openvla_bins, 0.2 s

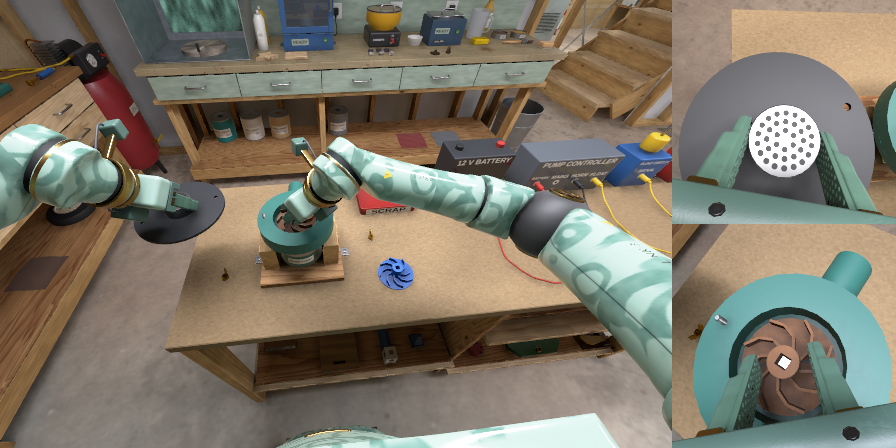R -85 -26 565, -46 26 85, 63 -58 52, 40. L -306 -39 504, 7 12 99, 99 12 -9, 53. Base. Head -6 49. Camera 1419, 0 -66 -75

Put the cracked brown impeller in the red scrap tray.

128 129 129 129 128 128 86 128 128 128 128 128 128 101 128 128 128 128 128
